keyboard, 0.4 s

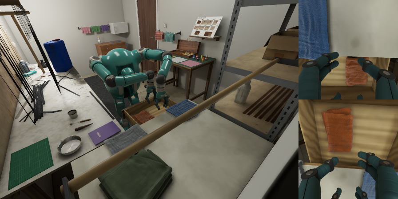R -11 645 969, 2 100 -9, 74 5 67, 45, tips 0 -32 146, 12 30 147, -12 31 147. L 69 644 873, 4 100 -8, -81 -2 -58, 45, tips 0 31 146, 12 -30 147, -12 -31 147. Base. Camera 1554, -3 54 84, 100 5 0

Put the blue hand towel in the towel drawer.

R> d14 r3 s45 i1 l1 L> d16 r4 s45 i1 l1
